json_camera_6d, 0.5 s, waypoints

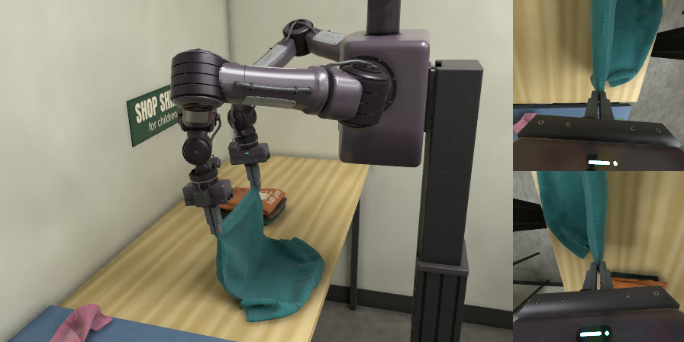R -2 40 1479, 19 94 29, -93 8 35, 5. L -99 142 1212, 19 94 29, 93 -7 -36, 3. Base. Camera 1539, -4 -94 -35
{"right": {"position": [-0.002, 0.040, 1.479], "rotation": [-0.307, 0.339, -0.889, -0.933, 0.079, 0.352], "gripper": 0.005}, "left": {"position": [-0.099, 0.142, 1.212], "rotation": [0.320, -0.340, 0.884, 0.929, -0.072, -0.364], "gripper": 0.003}, "base": [0.000, 0.000, 0.000]}

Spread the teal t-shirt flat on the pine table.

{"right": {"position": [-0.002, 0.038, 1.479], "rotation": [-0.320, 0.338, -0.885, -0.930, 0.067, 0.361], "gripper": 0.007}, "left": {"position": [-0.099, 0.142, 1.212], "rotation": [0.320, -0.340, 0.885, 0.929, -0.073, -0.364], "gripper": 0.000}, "base": [0.000, 0.000, 0.000]}
